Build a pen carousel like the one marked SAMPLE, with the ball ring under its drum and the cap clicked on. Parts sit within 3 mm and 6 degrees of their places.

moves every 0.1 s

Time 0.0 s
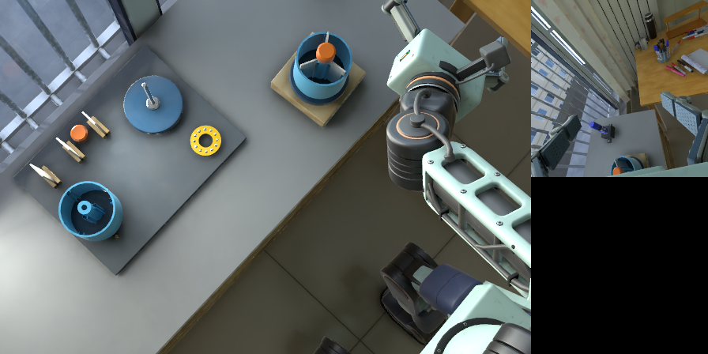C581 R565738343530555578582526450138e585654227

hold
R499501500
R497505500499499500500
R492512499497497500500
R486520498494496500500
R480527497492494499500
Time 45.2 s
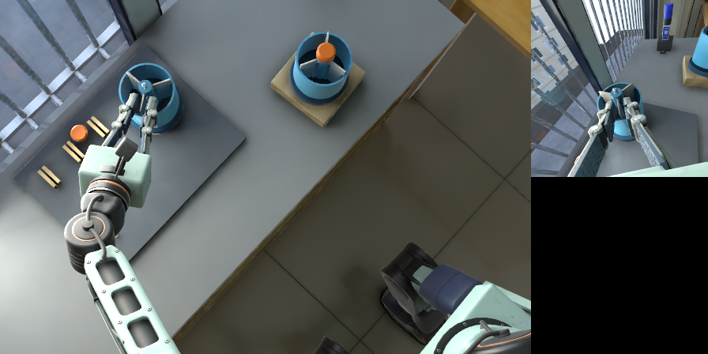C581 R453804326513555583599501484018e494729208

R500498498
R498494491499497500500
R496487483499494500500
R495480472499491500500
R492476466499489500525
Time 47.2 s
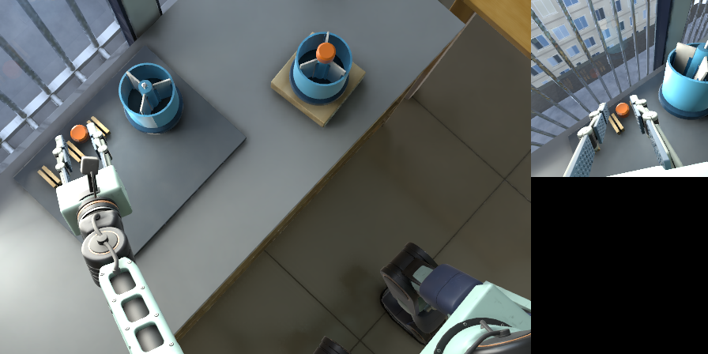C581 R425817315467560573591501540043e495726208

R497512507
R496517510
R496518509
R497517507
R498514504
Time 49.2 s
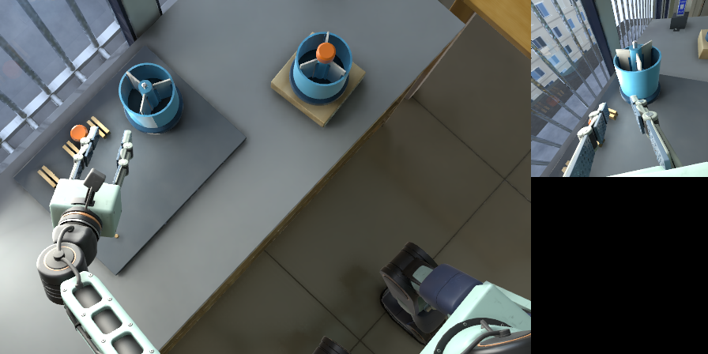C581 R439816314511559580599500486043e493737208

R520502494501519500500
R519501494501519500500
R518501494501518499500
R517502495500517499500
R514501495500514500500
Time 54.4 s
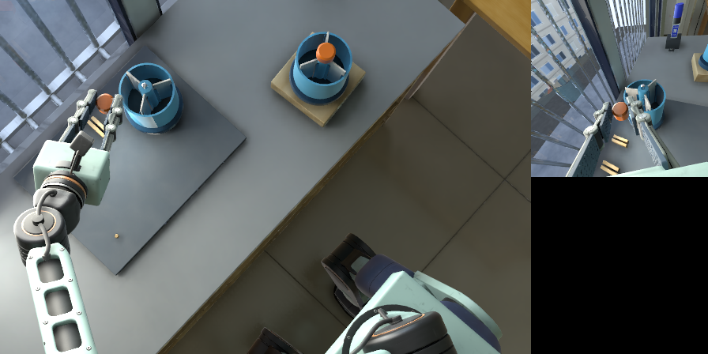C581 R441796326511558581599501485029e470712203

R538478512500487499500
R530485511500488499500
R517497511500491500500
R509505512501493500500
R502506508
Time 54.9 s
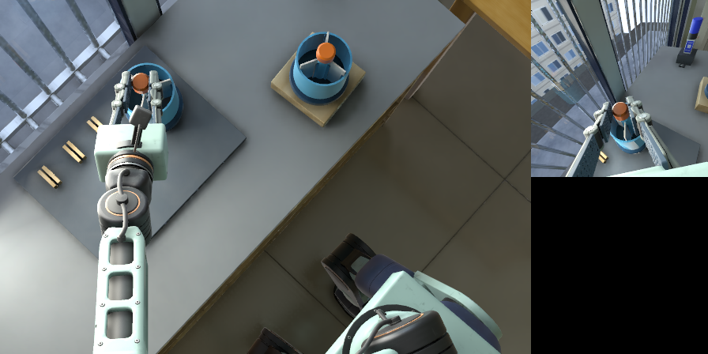C581 R454791333495557582600501506029e474703204

R501503503500499500500
R500500500
hold
hold
R500503499
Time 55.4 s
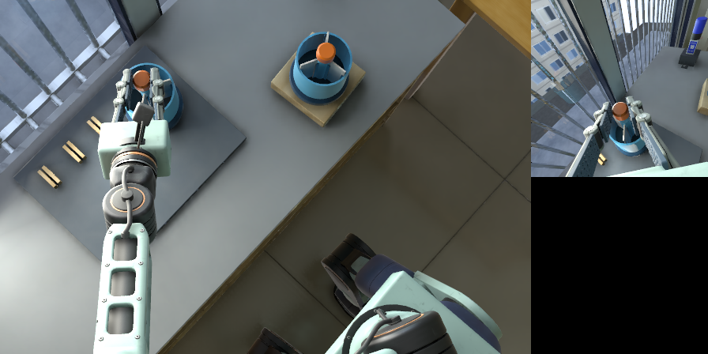C581 R455791333494557582600501507029e473704204

R501506499
R501509499
R500510500
R500507500
hold
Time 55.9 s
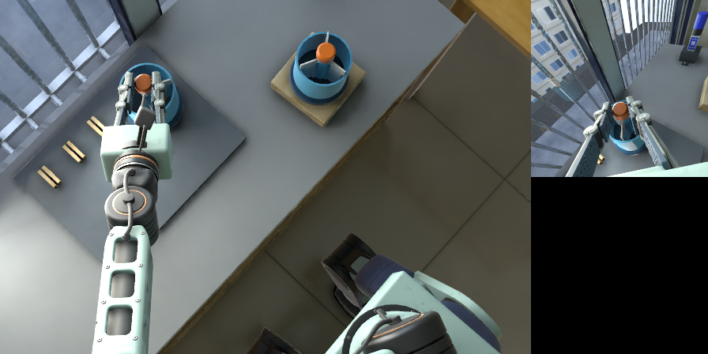C581 R455796333494557582600501507029e472708204

hold
hold
hold
R500502500
R500504500
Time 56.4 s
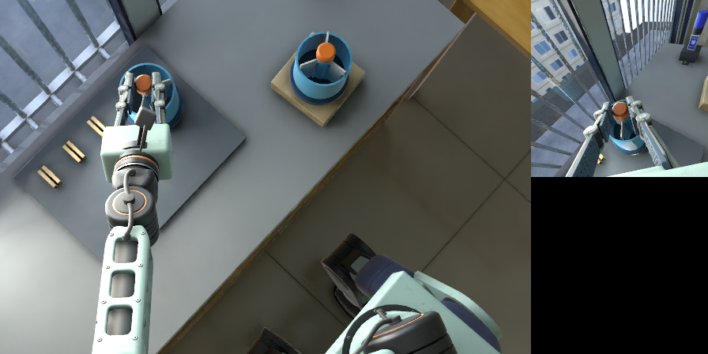C581 R455796333494557582600501507029e472708204

R500507500
R500509500
R500512500
R500515500
hold
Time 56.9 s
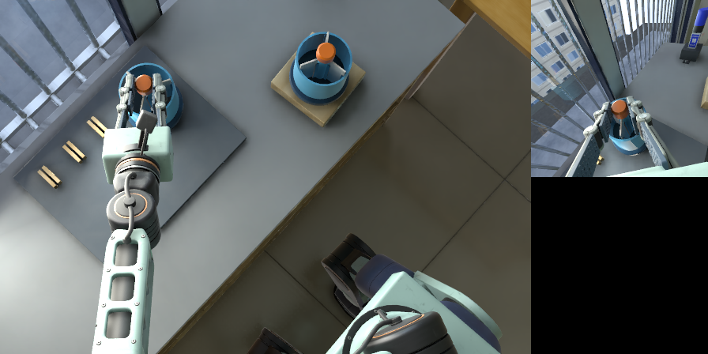C581 R455798333494556583600501507029e470712203

hold
R501508500498499499500
hold
hold
R500505500
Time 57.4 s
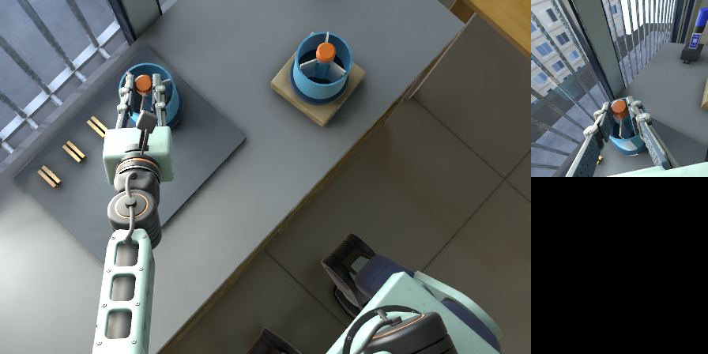C581 R455798333493556582600501507029e470712203

R500502500
R501500500
R501499500
R501498500
hold
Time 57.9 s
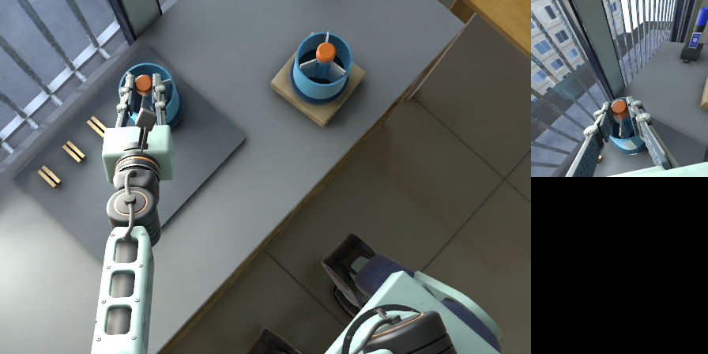C581 R455798333493557582600501508029e471710204

hold
R500498500500500500515
hold
hold
hold
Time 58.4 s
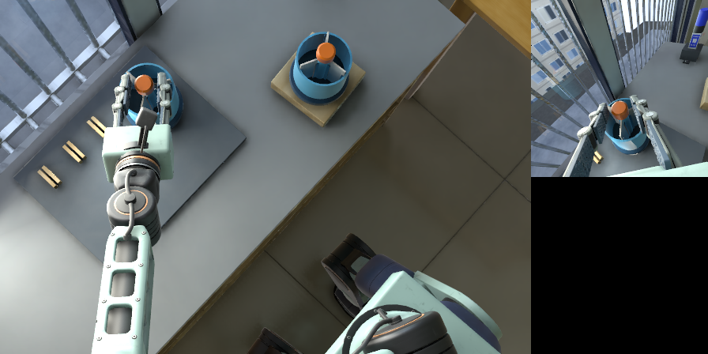C581 R455798333493557582600501507044e471709204

R500497498
R500490496
R501481491500500500536
R501473484
R501470478
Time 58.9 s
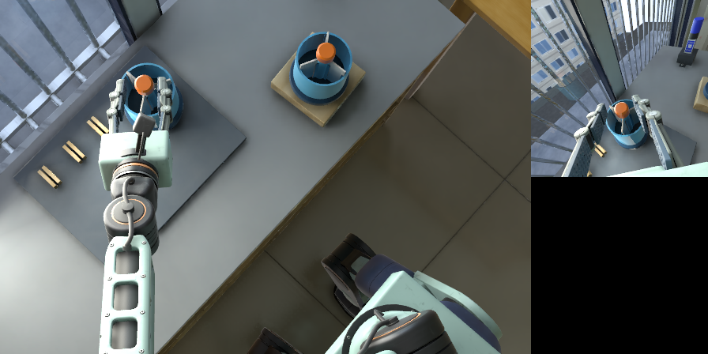C581 R455789328493558581600501508056e476702201

R501469472
R502472468
R502476468
R502481474e522492475
R501487482e515497481
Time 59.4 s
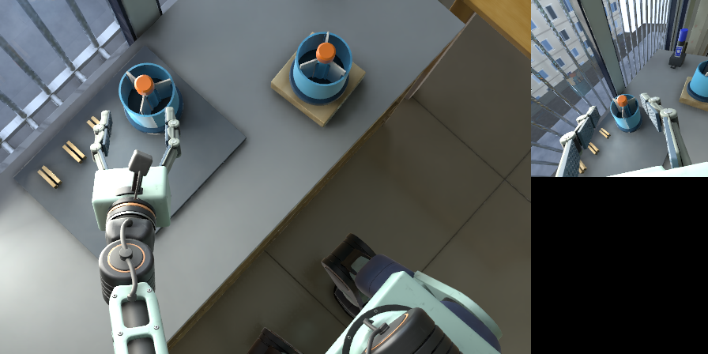C581 R456776313493558581600501508080e490691187

R500493489e509498489
R500497495e504499496
Re501500499
hold
R499500501501500500500
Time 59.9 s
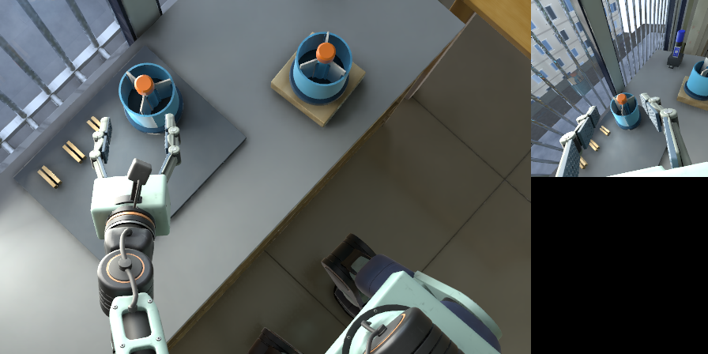C581 R457774311494558581600501507080e493690185

hold
R500500500
hold
hold
hold
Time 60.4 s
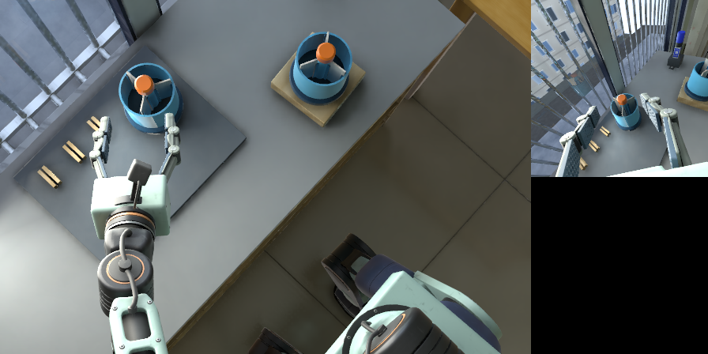C581 R457774311493557582600501507080e493691184

hold
hold
hold
hold
hold
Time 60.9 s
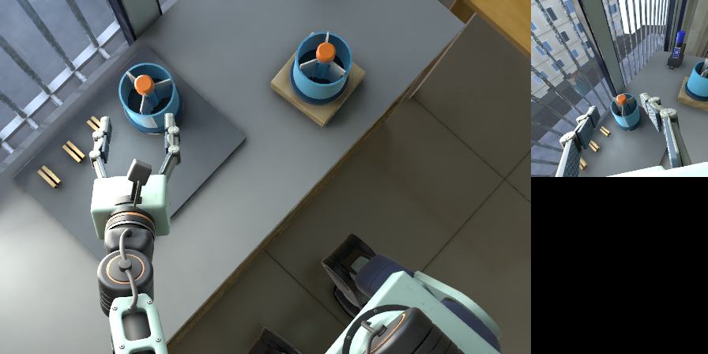C581 R457774311493557582600501507080e493691184

done
